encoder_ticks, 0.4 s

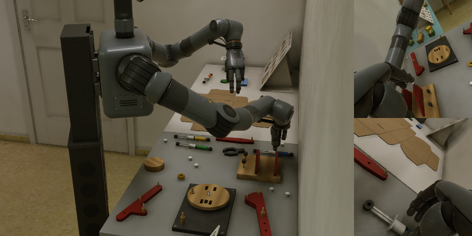R joints 55 17 -58 61 70 -49 -25, 639 59 47, 0 0 -100, 38 93 0, 27, tips 17 25 123, 25 68 125, 6 68 125, -13 40 67. L joints 35 52 -18 125 96 -90 -29, 460 114 303, 0 0 -100, 4 100 0, 96, tips 17 13 122, 29 -106 123, 6 -107 125, -13 -40 67. Torso joints 680. Base. Camera 7 -1514 907, 13 90 -41, 99 -15 -1
2668,2239,1388,2747,2845,1496,1759,27,17,25,123,25,68,125,6,68,125,-13,40,67,2451,2645,1847,3467,3141,1023,1719,96,17,13,122,29,-106,123,6,-107,125,-13,-40,67,680,0,0,2048

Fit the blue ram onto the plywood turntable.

2666,2209,1386,2689,2857,1518,1720,22,17,27,123,25,66,124,6,66,124,-13,40,67,2451,2645,1846,3466,3141,1023,1719,96,17,13,122,29,-106,123,6,-107,125,-13,-40,66,680,0,0,2048
